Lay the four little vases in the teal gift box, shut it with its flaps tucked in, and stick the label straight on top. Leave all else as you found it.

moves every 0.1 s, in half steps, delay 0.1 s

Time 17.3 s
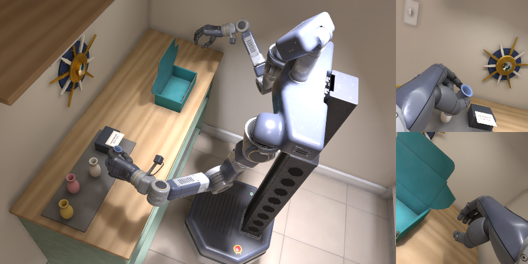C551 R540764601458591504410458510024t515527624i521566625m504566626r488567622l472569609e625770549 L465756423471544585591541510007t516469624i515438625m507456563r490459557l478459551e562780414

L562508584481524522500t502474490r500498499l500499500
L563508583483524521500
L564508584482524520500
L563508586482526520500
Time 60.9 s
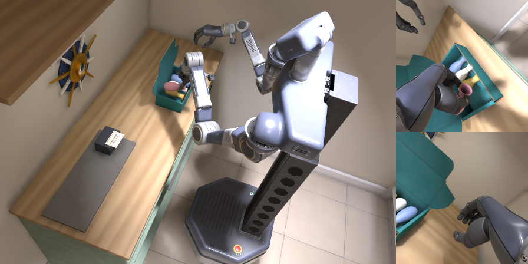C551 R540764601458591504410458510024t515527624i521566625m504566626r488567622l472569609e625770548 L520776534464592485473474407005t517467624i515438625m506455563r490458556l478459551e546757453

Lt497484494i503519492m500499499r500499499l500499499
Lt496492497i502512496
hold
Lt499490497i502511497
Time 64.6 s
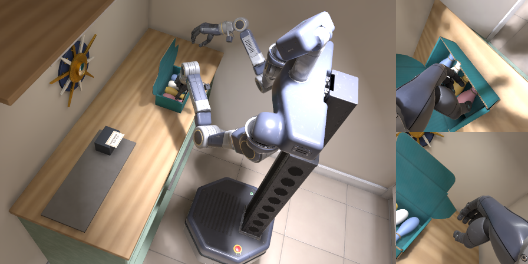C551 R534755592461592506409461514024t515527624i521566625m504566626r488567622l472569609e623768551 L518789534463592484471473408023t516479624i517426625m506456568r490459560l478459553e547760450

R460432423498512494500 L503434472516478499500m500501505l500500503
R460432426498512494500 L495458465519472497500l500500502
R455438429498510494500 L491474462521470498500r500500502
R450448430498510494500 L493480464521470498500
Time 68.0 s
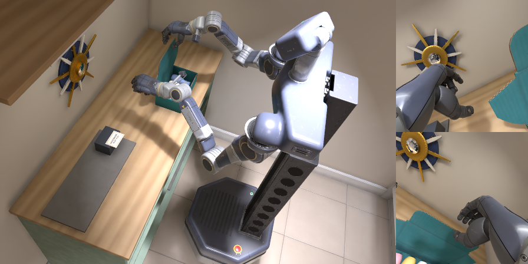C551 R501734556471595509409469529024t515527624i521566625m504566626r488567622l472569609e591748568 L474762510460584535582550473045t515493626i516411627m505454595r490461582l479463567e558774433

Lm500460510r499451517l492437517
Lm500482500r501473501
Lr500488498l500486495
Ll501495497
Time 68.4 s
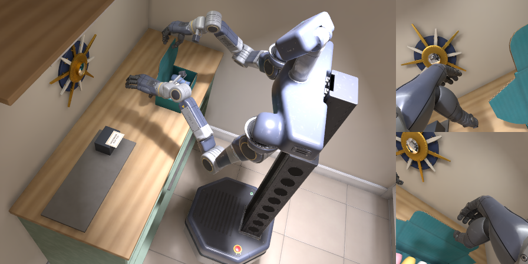C551 R501734556471595509409469529024t515527624i521566625m504566626r488567622l472569609e591748568 L474762510460585535582550473096t515511623i521394624m504397626r488400623l471401605e558774433

hold
Lr500499500
hold
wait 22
R501504497t500503500i500498500m500497500r500497500l500497500 Lt500494502i500502501m500503500r500503500l500502501
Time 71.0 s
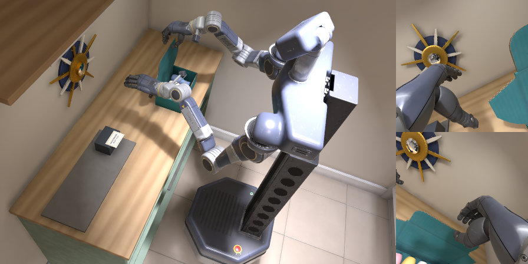C551 R501734556471595509409469529024t515527624i521566625m504566626r488567622l472569609e591748568 L474762510460584535582550473096t515512623i521394624m504394625r487393622l472397603e558774433

R501510497t500506500i500496500m500494500r500495500l500495500 Lt500483501i500511501m500511500r500511500l500509504
R503520498i500496500r500495500l500494500 Lt500483501i500511501m500512500r500512500l500510505
R503528498t500505500i500496500m500494500r500495500l500494500 Li500513500m500512500r500512500l500512504
R502528496t500504500i500496500m500494500r500495500l500494500 Lt499490500i500511500m500512500r500512500l499506502
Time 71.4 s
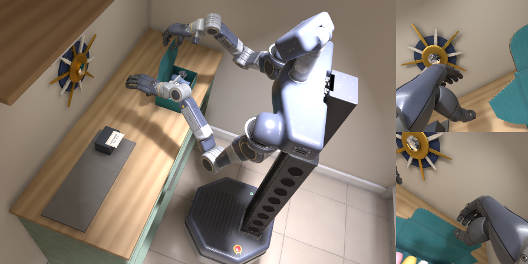C551 R501738557471595509409469529014t515532624i521562625m504561626r488562622l472564609e593750567 L474762510460585535582550473076t516496624i521405625m504405625r487404622l473408608e558774433

R502522496t500504500i500495500m500494500r500495500l500494500 Li500512500m500512500r500512500l500505501
R501516497t500505500i500495500m500499500r500494500l501494500 Lt500493500i500501500m500501500r500506500l500501500
R501510497t500505500i500495500r500494500l501494500 Lt501490499i500502500m500499500r500504500l500502500
Rt500505500i500495500r500494500 Lt500501500i500501500m500501500r500502500l500502500
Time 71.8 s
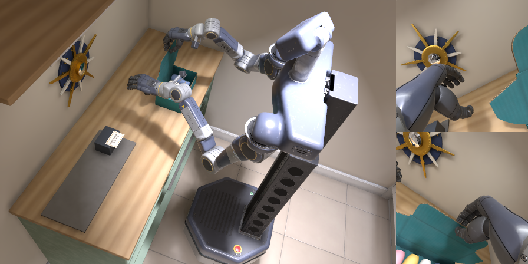C551 R501743556471595509409469528004t515537624i521557625m504556626r487556622l472556610e595754565 L474762510460584535582550473058t515487624i521415625m504414625r487416622l473414609e558774433

Rt501500500i500495500r500499499 Lt500498500i500505500m500504500l500502500
Rt500503499i500499499m500498499r500497499l500498500 Lt500504500i500503500m500503500
Rt501507498i500498499m500497499 Lt500499500i500501500m499500500
Rt501512496i500496498m500496499 Lt500502500i500501500m500502500
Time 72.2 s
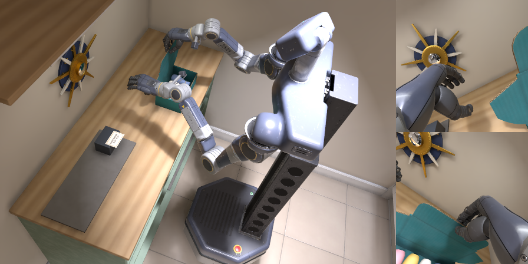C551 R501743556471595509409469528002t515538625i521554625m504556625r487554622l473552610e595754564 L474762510460584535582550473053t515486624i521418625m504417625r488418622l473416610e558774433

Rt501513496i499495498m500497499r501496499
R505500497501500504500i499494498m500497499
R511500495502500506500r501495498
R519502492504500509500l500499499
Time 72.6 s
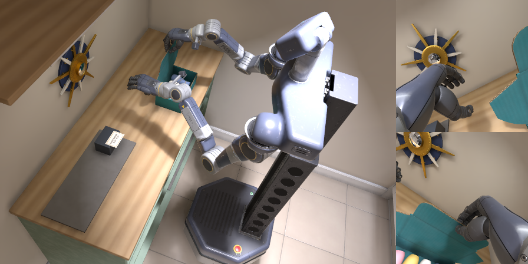C551 R502743556469595510410467528000t515540624i521554625m504555625r487555623l473552610e596755564 L474762510460585535582550473053t515487624i521419625m504418625r488418622l473416609e558774433

R523504492505500514500
R528506491505500518500
R528510491506500523500
R528514491507500524500e558556439
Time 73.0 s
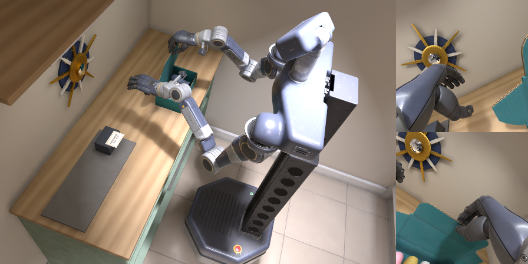C551 R506744555458590513414456526000t515540624i521554625m504555625r487554623l473551609e603762559 L474762510460584535582550473053t515487624i521419625m504418625r488418622l473416609e558774433

R527516489507500524500e561556422
R523520492508500526500e559560395
R519524492507500529500e552560370
R513526494505500525500e536548364
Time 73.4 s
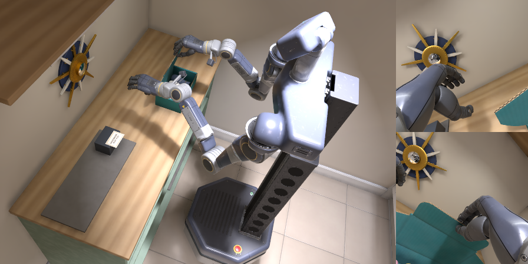C551 R512745553440578519425437522000t515541624i521554626m504555625r487555623l472551609e616774542 L474762510460584535582550473053t515487624i521419625m504418625r488418622l473416609e558774433

R508530494503500519500e509534349
R503530498502500518500
R499528498502500518500
R497528499502498521500
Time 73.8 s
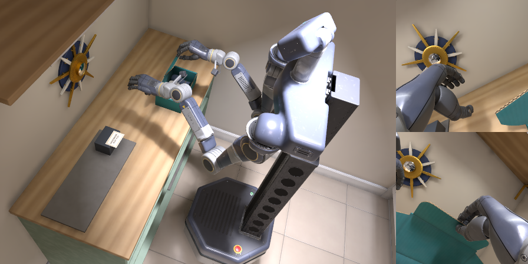C551 R515747552428565524437424518000t515541624i521555626m504555625r487555623l472552609e619782509 L474762510459584535582551473053t515487624i521419625m504418625r488418622l473416609e558774433

R499532498502498521500
R502540496503498522500
R505540497506498527500e511478442
R505538497507498529500r501496498l500502501
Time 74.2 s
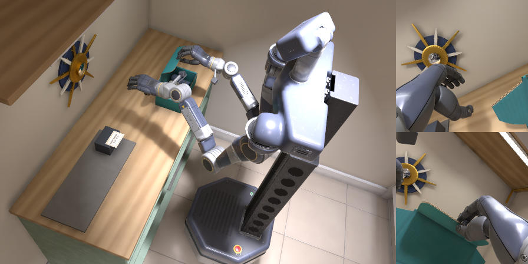C551 R515751552417550526452413514000t515542624i521555626m504555625r487555623l472550608e612778482 L474762510460585535582550473053t515487624i521419625m504418625r488418622l473416609e558774433

R505534497506500527500
R503528498505500521500
R500520500503500515500t502511496r500498499l501500500
R499512498
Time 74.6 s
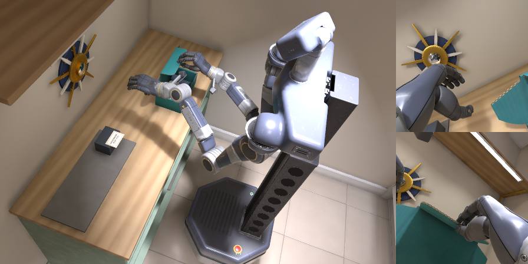C551 R516756552410532528469405509000t515541624i521555626m504555625r487554622l472552609e612775475 L474762510460584535582550473053t515487624i521419625m504418625r488418622l473416609e558774433

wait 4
L500500500
hold
hold
hold
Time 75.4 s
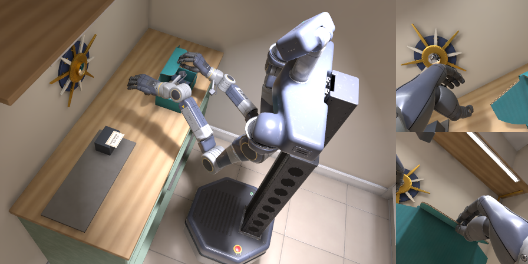C551 R516756552409531528471405509000t515541624i521555626m504555625r487555622l473552609e612774474 L474762510460584535582550473053t515487624i521419625m504418625r488418622l473416609e558774433

R500508500499500498500t501506498i500497499m500498499r500499500
R502512499498500497500t500501500i500499500m500499500r500499500
R499520498498500494500t500499500i500502500m500502500r500502500l500502500
R497526499498500494500t500497500i500503500m500503500r500503500l500503500
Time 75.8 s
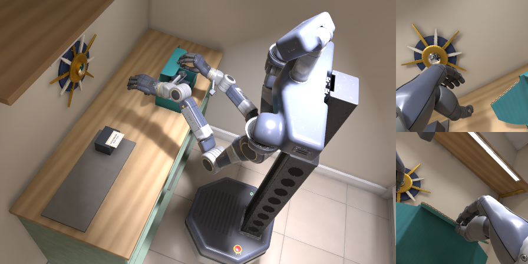C551 R516757552410532528470405509001t515540625i521556626m504556626r487555622l473552609e612774474 L474762510460584535582550473053t515487624i521419625m504418625r488418622l473416609e558774433

R494530502498500494500t500496500i500504500m500504500r500504500l500505500
R492530503497500492500t500491500i500507500m500507500r500506500l500511500
R489528502497500492500t500484500i500515499m501512499r501515499l499514500
R489526502497500492500t500478500i500524497m501518498r501518499l500519501
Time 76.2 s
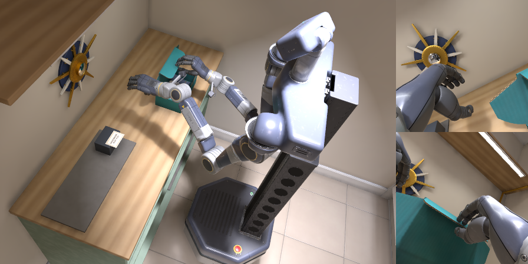C551 R515763552411536528465407511015t515534625i521564626m504564626r487561622l473560609e612774474 L474762510460584535582550473053t515487624i521419625m504418625r488418622l473416609e558774433

R491522501498500494500t500481499i500524496m501523497l499516501
R493518500498498494500i500517497m501519497r500511500l500515500
R496514501t500495500i500501501m500513498r500507500l500509499
R500510500i500494502m499497501
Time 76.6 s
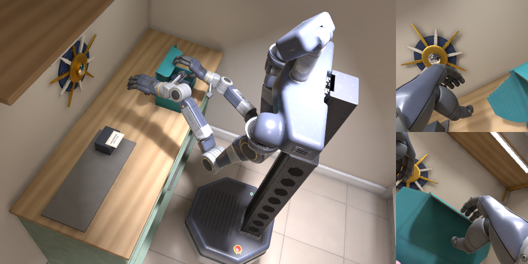C551 R513767553413540527461408512062t515513624i521589623m505590623r487582622l472581610e612775476 L474762510460584535582550473053t515487624i521419625m504418625r488418622l473416609e558774433

R502508499i500492502m499491502
R503508498m500490502
R503508498i500494501r500498500
R503508498i500494501m500495501r500498500
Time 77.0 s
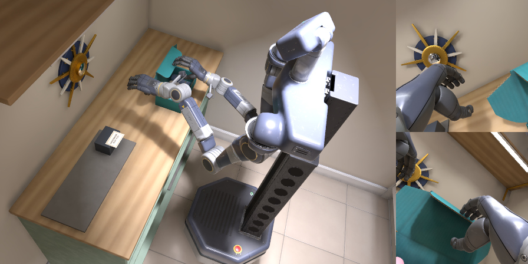C551 R514768552413540527462408512057t515512625i521584625m504585625r488584622l472584609e612775476 L474762510460584535582550473053t515487624i521419625m504418625r488418622l473416609e558774433

R508500497
R514488495m500495501
R524472493i500496500
R533458495499500498500m500497500
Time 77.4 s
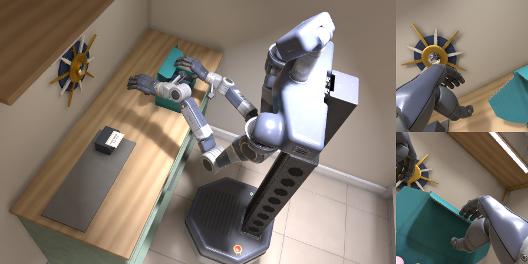C551 R516767552413540527461409512054t515512625i521580626m504581626r488582622l472584609e613774474 L474762510460584535582550473053t515487624i521419625m504418625r488418622l473416609e558774433

R537438509494498492500i500498500
R536424529491496487500e505524547
R526426550490494482500i500501500m500502500e496540594
R517438564488492479500i500503500
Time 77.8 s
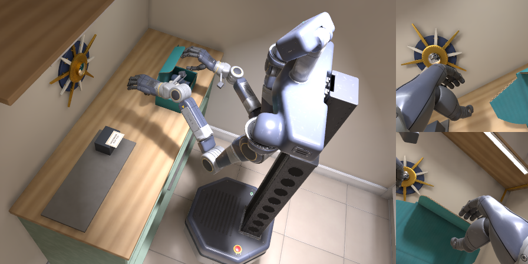C551 R523753555415548523454412514051t515512625i521578626m504579626r488582622l472584609e614776477 L474762510460584535582550473053t515487624i521419625m504418625r488418622l473416609e558774433

R505460579485494478500
R491482590487494480500
R481494597487494480500
R477498602488494479500
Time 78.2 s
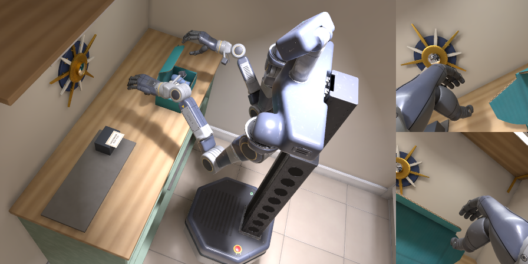C551 R523747574424563513439423519054t515512625i521581626m504581626r488582622l472584609e617782513 L474762510460584535582550473053t515487624i521419625m504418625r488418622l473416609e558774433

R477500605488494479500e505448651
R477498605487494480500e498436636
R475504602488494482500
R467518590489494481500
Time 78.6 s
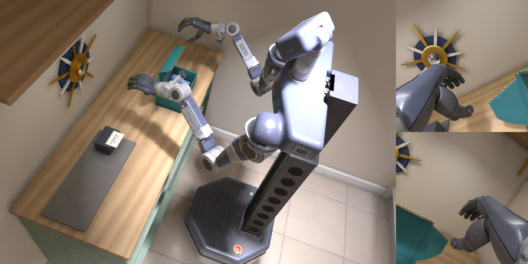C551 R518748597435576503426436523054t515512625i521581626m504581626r488582622l472584609e618772547 L474762511460584535582550473053t515487624i521419625m504418625r488418622l473416609e558774433

R460534566490496482500
R456550535494498487500
R460552512497498492500
R471540500498498497500
